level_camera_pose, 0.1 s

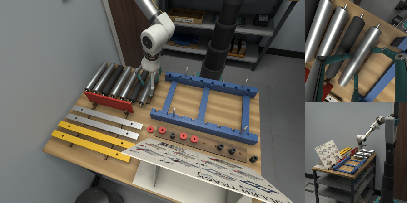R -69 642 545, -16 98 6, 93 17 -32, 84, tips 0 -24 200, 52 30 200, -52 30 200. Base. Camera 683, -6 82 57, 100 7 0
R483661386484598506593517468084t500500500i500500500m500500500 B500500500

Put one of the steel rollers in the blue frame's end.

R482663386483598505593517468084
